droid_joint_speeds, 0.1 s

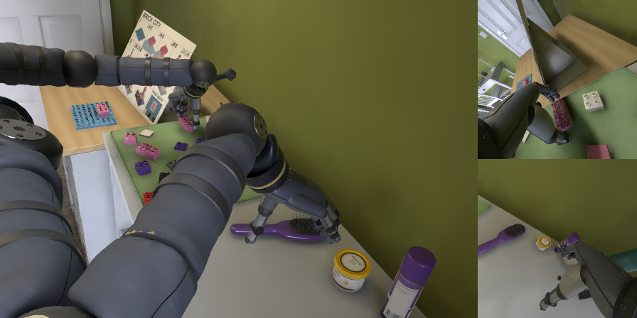R joints 67 109 -56 135 -108 73 -119, 370 -450 1051, 0 0 -100, 88 -48 0, 96, tips 15 -12 123, 21 106 124, 4 106 125, -13 107 122, -28 104 102. L joints 71 7 -69 52 30 -108 114, 667 161 878, 0 0 -100, -19 -98 0, 74, tips 15 -2 124, 24 -91 125, 6 -91 126, -10 -40 66, -22 -39 60. Torso joints 676. Base. Camera -37 -701 1492, 62 56 -56, 71 -70 9

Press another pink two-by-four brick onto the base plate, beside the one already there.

[0.00, 0.00, 0.00, 0.00, 0.00, 0.00, 0.00, 0.00, 0.000, 0.000, 0.000, 0.000, 0.000, 0.000, 0.000, 0.000, 0.000, 0.000, 0.000, 0.000, 0.000, 0.000, 0.000, 0.00, 0.00, 0.00, 0.01, 0.00, 0.00, 0.00, 0.23, 0.000, 0.000, 0.000, 0.000, 0.000, 0.000, 0.000, 0.000, 0.000, 0.000, 0.000, 0.000, 0.000, 0.000, 0.000, 0.000, 0.000, 0.000, 0.00]
